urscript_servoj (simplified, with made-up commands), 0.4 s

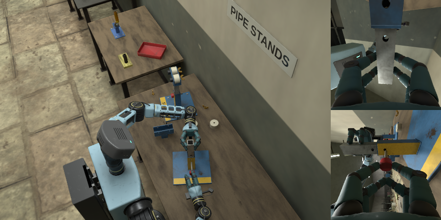R joints 10 43 -49 105 -41 35 -106, 380 11 883, 16 99 -2, -2 -2 -100, 21, tips 19 -19 131, 19 19 130, -19 5 126, -19 -5 126. L joints 55 43 -69 69 -23 92 -12, 441 113 980, -44 -90 -1, 90 -44 0, 25, tips 18 20 130, 19 -21 131, -19 -21 130, -19 20 130. Torso joints 687. Base. Camera 66 -695 2375, 20 61 -77, 91 -40 -8
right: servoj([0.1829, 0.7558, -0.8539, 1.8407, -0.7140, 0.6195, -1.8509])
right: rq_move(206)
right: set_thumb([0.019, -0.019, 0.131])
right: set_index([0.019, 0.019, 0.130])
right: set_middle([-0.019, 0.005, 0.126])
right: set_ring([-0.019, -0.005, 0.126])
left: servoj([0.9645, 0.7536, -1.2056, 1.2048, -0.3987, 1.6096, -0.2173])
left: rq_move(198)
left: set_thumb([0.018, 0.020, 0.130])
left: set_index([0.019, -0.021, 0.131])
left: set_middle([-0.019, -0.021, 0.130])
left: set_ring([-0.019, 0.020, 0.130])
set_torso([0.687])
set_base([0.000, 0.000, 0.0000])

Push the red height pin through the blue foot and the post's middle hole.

right: servoj([0.1901, 0.7207, -0.8543, 1.8062, -0.7123, 0.6425, -1.8706])
right: rq_move(240)
right: set_thumb([0.019, 0.010, 0.117])
right: set_index([0.021, -0.025, 0.098])
right: set_middle([-0.019, -0.022, 0.106])
right: set_ring([-0.019, 0.022, 0.106])
left: servoj([0.9651, 0.7555, -1.2050, 1.2085, -0.3972, 1.6083, -0.2152])
left: rq_move(231)
left: set_thumb([0.018, -0.007, 0.117])
left: set_index([0.019, 0.021, 0.104])
left: set_middle([-0.019, 0.020, 0.104])
left: set_ring([-0.019, -0.019, 0.106])
